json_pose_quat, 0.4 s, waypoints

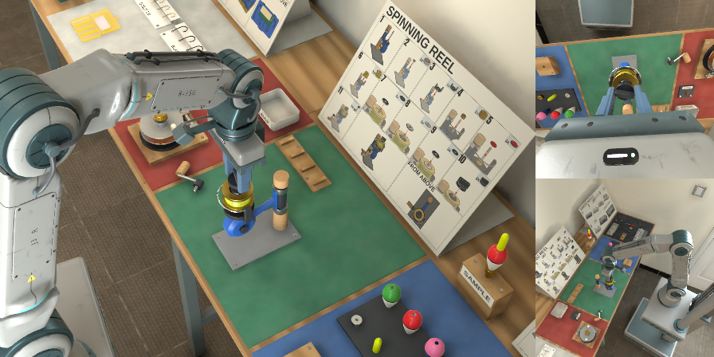R 452 159 207, -1 0 -100, -12 99 0, 34. Base. Camera 192 -583 1168, 25 58 -78, 92 -39 0
{"arm": {"position": [0.452, 0.159, 0.207], "rotation": [0.004, 0.063, -0.998, 0.000], "gripper": 0.034}, "base": [0.000, 0.000, 0.000]}

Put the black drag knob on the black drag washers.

{"arm": {"position": [0.452, 0.160, 0.203], "rotation": [0.003, 0.064, -0.998, 0.000], "gripper": 0.024}}
